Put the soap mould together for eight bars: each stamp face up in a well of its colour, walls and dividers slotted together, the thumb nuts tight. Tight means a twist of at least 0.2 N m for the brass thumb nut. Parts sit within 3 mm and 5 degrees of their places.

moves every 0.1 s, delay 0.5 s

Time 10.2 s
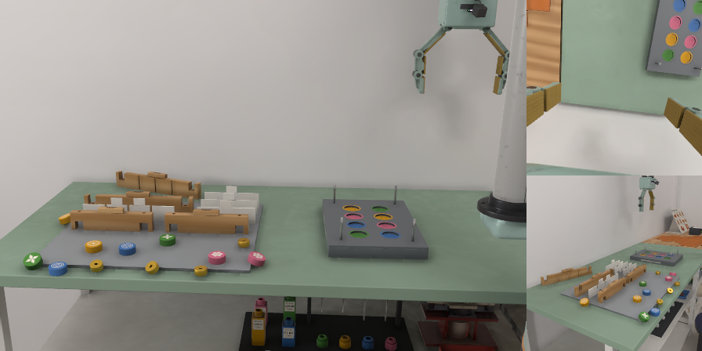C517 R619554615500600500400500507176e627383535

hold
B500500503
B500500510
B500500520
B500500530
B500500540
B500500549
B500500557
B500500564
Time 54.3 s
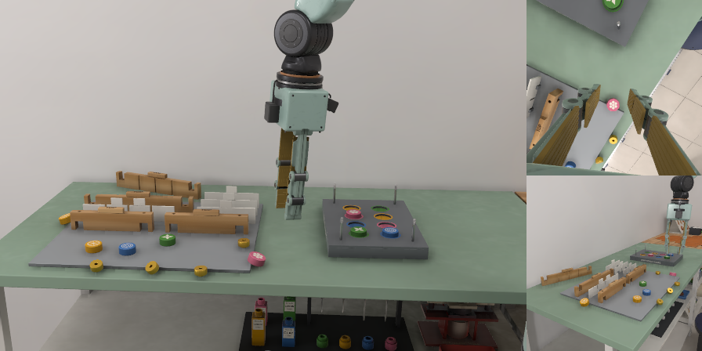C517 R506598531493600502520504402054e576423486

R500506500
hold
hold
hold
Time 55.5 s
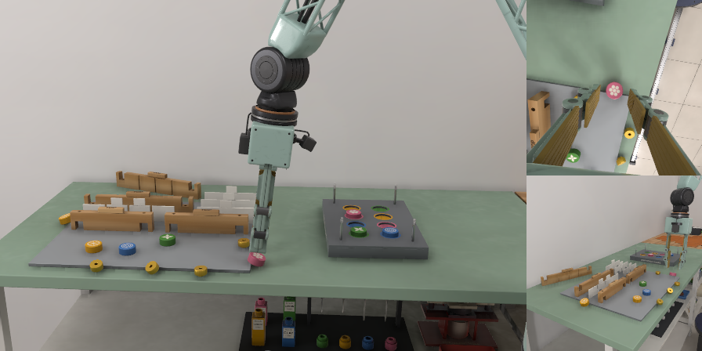C517 R494614527489599501496501400054e560432492

hold
R500500500500500500470
R500500500
hold
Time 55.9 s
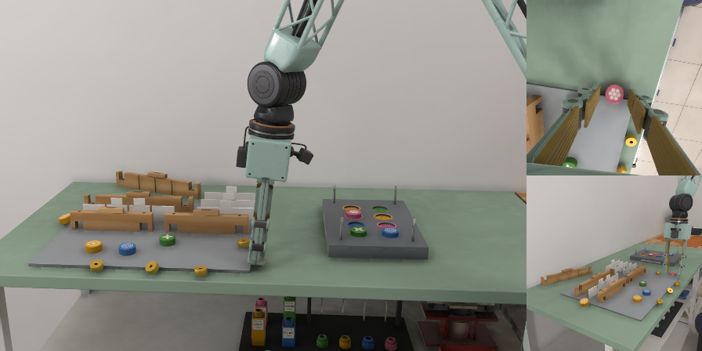C517 R493620527489599501496500400054e555435495

hold
hold
hold
hold
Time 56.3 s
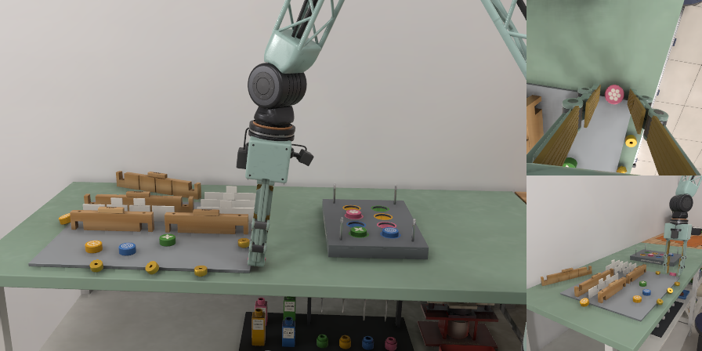C517 R493620527489599501496500400054e555435495

hold
R500495500
R500488500
R501478500500501500500
R502472501499502500500
R508466505498507499500
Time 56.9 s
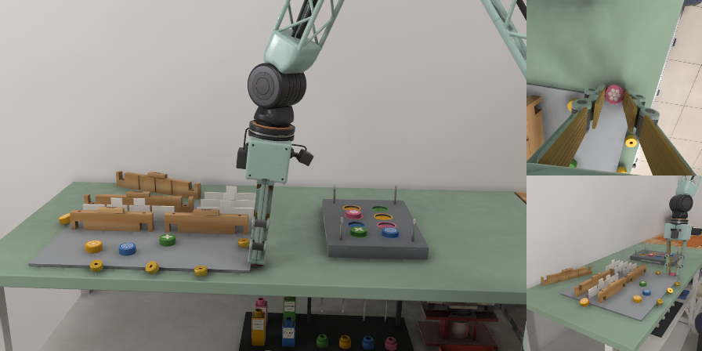C517 R493620527489599501496500400034e555435495

R517464509496513498500
R528469514494519498500
R537477519494525497500
R544486522493528496500
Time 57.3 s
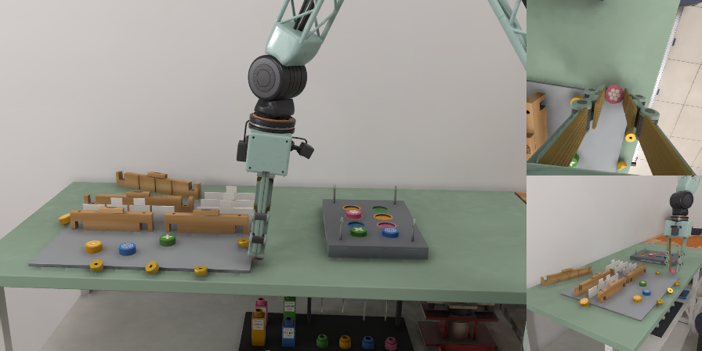C517 R493615527489599501495501400034e559433492

R548492523493529495500
R550498525494530494500
R550500525494530493500
R550501525495530493500
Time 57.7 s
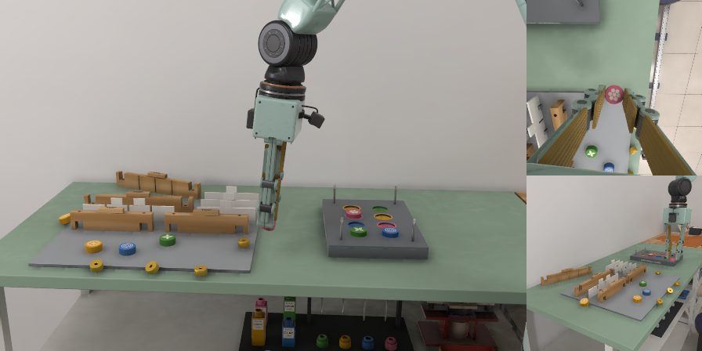C517 R500600531489599498477496403034e572426489

R549502525495530492500
R550502524495529491500
R549503525495529491500
R549506525495529491500
